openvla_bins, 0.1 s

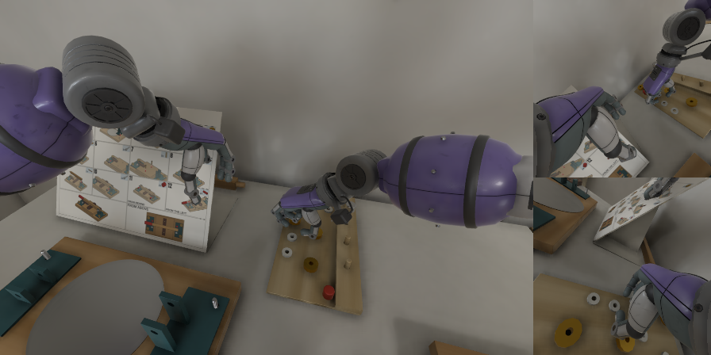R 64 121 548, 0 80 60, -84 -32 44, 17, tips 17 25 107, 17 69 107, 6 44 74, -9 40 66. L -98 13 428, 2 81 58, -50 51 -70, 60, tips 15 -9 124, 24 -84 125, 6 -84 125, -10 -40 66. Base. Camera 446, 0 -81 -59

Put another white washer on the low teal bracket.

128 132 130 128 128 128 46 128 128 128 128 128 128 128 128 128 128 128 128 128 128 128 128 128 128 162 128 128 128 128 128 128 128 128 128 128 128 128 128 128 128
